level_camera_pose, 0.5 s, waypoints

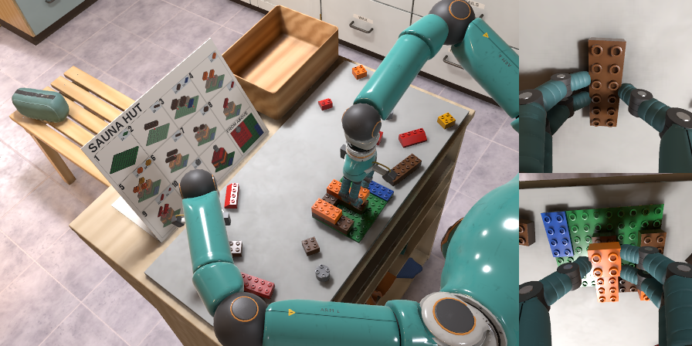R 100 1001 673, 1 100 0, -62 1 -79, 25, tips 0 -22 144, 12 21 146, -12 21 146. L -225 1054 586, 0 100 -1, 7 1 100, 26, tips 0 21 145, 12 -22 146, -12 -21 146. Base. Camera 1951, -10 80 59, 99 13 0
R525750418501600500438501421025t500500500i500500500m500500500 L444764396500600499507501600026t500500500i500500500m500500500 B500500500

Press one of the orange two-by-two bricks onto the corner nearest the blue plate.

R525753419502600500438501422011t500524490i500482493m500482493 L444764396500600499507501600011t500477490i500520492m500521493
